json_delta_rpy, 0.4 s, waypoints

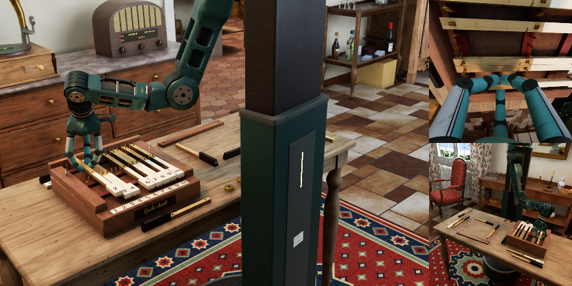R 324 317 102, -8 11 -99, -81 57 13, 9, tips 0 -11 149, 6 4 152, -18 10 153. Base. Camera -769 934 680, 64 -66 -40, -73 -68 -3

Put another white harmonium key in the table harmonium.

{"arm": {"position": {"x": 0.0, "y": 0.1, "z": 0.1}, "grip": 0.21, "thumb": {"thumb_x": 0.0, "thumb_y": -12.3, "thumb_z": 3.4}, "index": {"index_x": 16.0, "index_y": 9.7, "index_z": 1.2}, "middle": {"middle_x": -2.1, "middle_y": 1.0, "middle_z": -0.1}}}
